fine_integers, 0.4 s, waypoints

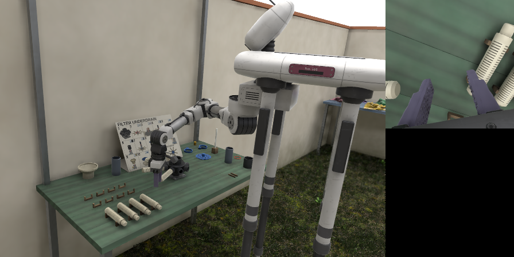R 590 108 92, 0 0 -100, -31 95 0, 47. Base. Camera -104 1204 744, 42 -87 -28, -89 -45 6
58975,10780,9231,-4959,31014,-19,4681,0,0,0

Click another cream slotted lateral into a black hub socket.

57479,16894,7383,3257,31204,78,4680,-6,-6,-2
